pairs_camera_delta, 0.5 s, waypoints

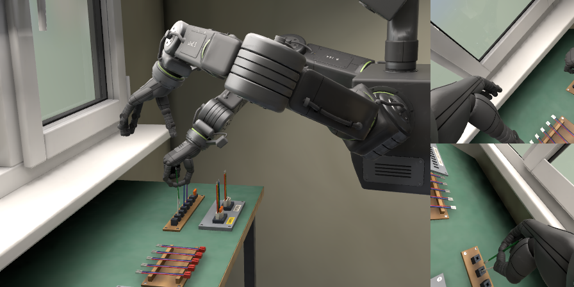R -95 109 1401, -5 97 23, -95 2 -31, 0, tips 14 32 90, 16 43 92, 6 37 55, -8 34 50, -18 34 45. L -130 -25 1147, 3 97 25, 92 7 -38, 81, tips 13 10 103, 18 -89 104, 3 -90 105, -11 -90 102, -24 -88 86. Base. Camera 546, -3 -97 -24

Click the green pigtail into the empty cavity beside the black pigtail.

R: position x=+83 y=-49 z=+77 rotation rx=+0.8 ry=+30.8 rz=+7.7 thumb thumb_x=+3 thumb_y=+18 thumb_z=-12 index index_x=+4 index_y=-18 index_z=-15 middle middle_x=+0 middle_y=+0 middle_z=-2 ring ring_x=+0 ring_y=+0 ring_z=-1 little little_x=+0 little_y=+1 little_z=-2 | L: position x=+0 y=+0 z=+1 rotation rx=-0.1 ry=+0.0 rz=+0.1 | base forward=+0 left=+0 turn_left=+0.0
